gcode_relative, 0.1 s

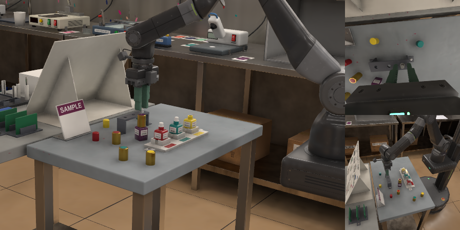R 645 114 868, 0 0 -100, -5 -100 0, 25. Base. Camera -339 1556 1330, 50 -82 -27, -85 -52 4

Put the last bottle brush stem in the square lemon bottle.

G91 G1 X0.5 Y0.2 Z-1.5 A0.0 B0.0 C0.0 S0.0
